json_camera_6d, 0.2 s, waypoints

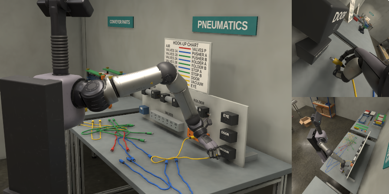R 302 272 1490, 23 91 34, 45 21 -87, 4, tips 14 27 89, 17 48 91, 6 37 52, -8 36 47. Base. Camera 1488, 1 -97 -23
{"arm": {"position": [0.302, 0.272, 1.490], "rotation": [0.865, -0.349, 0.360, 0.446, 0.210, -0.870], "gripper": 0.004, "thumb": [0.014, 0.027, 0.089], "index": [0.017, 0.048, 0.091], "middle": [0.006, 0.037, 0.052], "ring": [-0.008, 0.036, 0.047]}, "base": [0.000, 0.000, 0.000]}

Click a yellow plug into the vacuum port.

{"arm": {"position": [0.309, 0.272, 1.493], "rotation": [0.863, -0.355, 0.358, 0.446, 0.206, -0.871], "gripper": 0.000, "thumb": [0.015, 0.036, 0.086], "index": [0.017, 0.039, 0.086], "middle": [0.006, 0.037, 0.052], "ring": [-0.008, 0.037, 0.046]}, "base": [0.000, 0.000, 0.000]}
